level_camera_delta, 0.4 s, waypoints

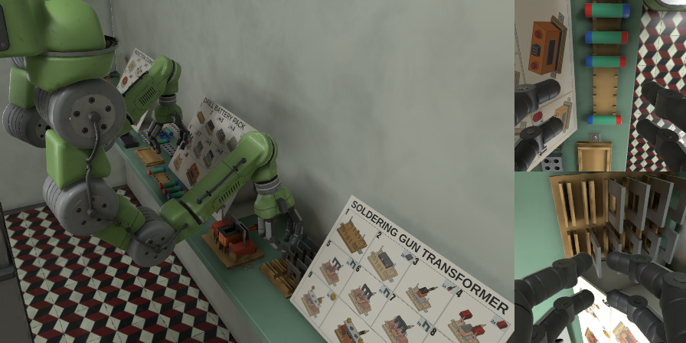R 108 663 893, 33 94 -8, 83 -24 51, 11, tips 18 -13 147, 18 13 147, -18 13 146, -18 -13 147. L -257 633 1348, 0 100 0, -86 0 -51, 66, tips 18 41 146, 18 -41 146, -18 -41 146, -18 41 147. Base. Camera 787, 3 47 88, 100 -6 0

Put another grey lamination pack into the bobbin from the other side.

R526535470498501492501t500501500i500500500m500501501r500500500 L500500500500500500501t500500500i500499500m500500500r500500500 B500500500
